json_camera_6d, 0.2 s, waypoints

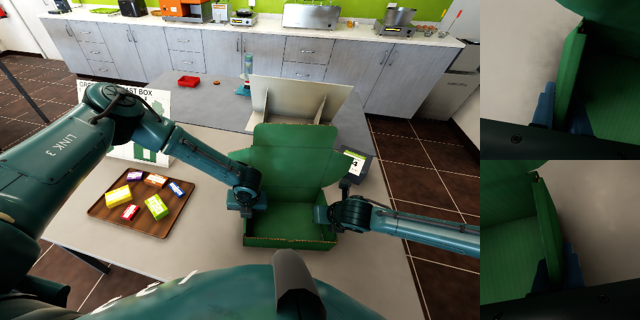R 263 178 635, 3 28 96, 100 3 -4, 9. L 21 168 642, 1 55 83, 100 4 -4, 14. Base. Head 12 45. Camera 602, 0 -71 -71
{"right": {"position": [0.263, 0.178, 0.635], "rotation": [0.044, -0.961, 0.274, 0.999, 0.034, -0.043], "gripper": 0.009}, "left": {"position": [0.021, 0.168, 0.642], "rotation": [0.057, -0.832, 0.551, 0.998, 0.040, -0.042], "gripper": 0.014}, "base": [0.000, 0.000, 0.000], "head": [0.211, 0.786]}

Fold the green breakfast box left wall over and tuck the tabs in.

{"right": {"position": [0.264, 0.184, 0.641], "rotation": [0.038, -0.966, 0.257, 0.999, 0.028, -0.042], "gripper": 0.000}, "left": {"position": [0.019, 0.169, 0.645], "rotation": [0.056, -0.831, 0.553, 0.998, 0.042, -0.039], "gripper": 0.010}, "base": [0.000, 0.000, 0.000], "head": [0.208, 0.784]}
